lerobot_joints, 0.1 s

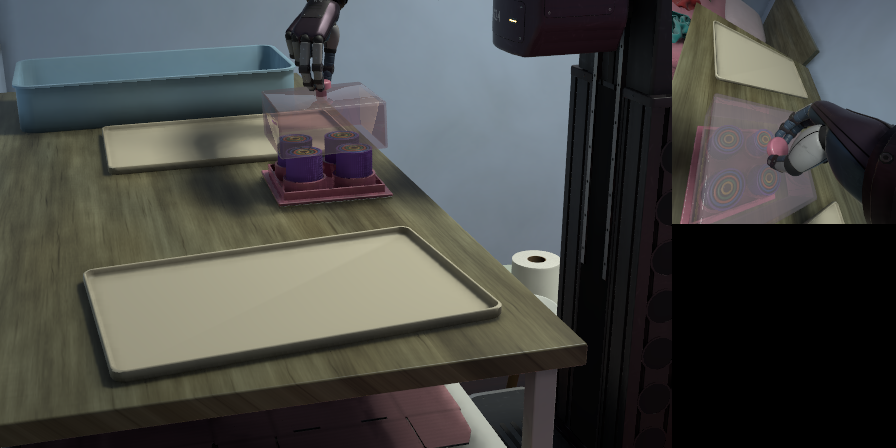R joints 86 38 -85 127 65 -65 42, 415 13 164, 0 0 -100, 63 78 0, 22, tips 13 20 104, 20 55 105, 6 55 105, -8 36 47, -18 35 42. Torso joints 628. Base. Camera 749 1438 475, -23 -91 -34, -97 25 -2
{"j1.pos": 86.2, "j2.pos": 37.8, "j3.pos": -84.9, "j4.pos": 127.1, "j5.pos": 65.3, "j6.pos": -65.4, "j7.pos": 42.2, "grip.pos": 27, "thumb_x.pos": 13.1, "thumb_y.pos": 20.2, "thumb_z.pos": 104.5, "index_x.pos": 19.7, "index_y.pos": 54.7, "index_z.pos": 105.0, "middle_x.pos": 5.7, "middle_y.pos": 55.2, "middle_z.pos": 105.3, "ring_x.pos": -8.2, "ring_y.pos": 35.5, "ring_z.pos": 47.2, "little_x.pos": -18.3, "little_y.pos": 34.8, "little_z.pos": 42.4, "t1.pos": 628.2, "forward.pos": 0.0, "left.pos": 0.0, "turn_left.pos": 0.0}

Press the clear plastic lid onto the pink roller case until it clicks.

{"j1.pos": 85.4, "j2.pos": 37.8, "j3.pos": -85.3, "j4.pos": 127.1, "j5.pos": 64.3, "j6.pos": -65.2, "j7.pos": 42.4, "grip.pos": 9, "thumb_x.pos": 14.1, "thumb_y.pos": 35.5, "thumb_z.pos": 100.4, "index_x.pos": 18.7, "index_y.pos": 48.5, "index_z.pos": 103.4, "middle_x.pos": 5.3, "middle_y.pos": 47.9, "middle_z.pos": 102.8, "ring_x.pos": -8.3, "ring_y.pos": 35.3, "ring_z.pos": 47.4, "little_x.pos": -17.9, "little_y.pos": 34.4, "little_z.pos": 42.7, "t1.pos": 628.3, "forward.pos": -0.1, "left.pos": 0.0, "turn_left.pos": 0.0}
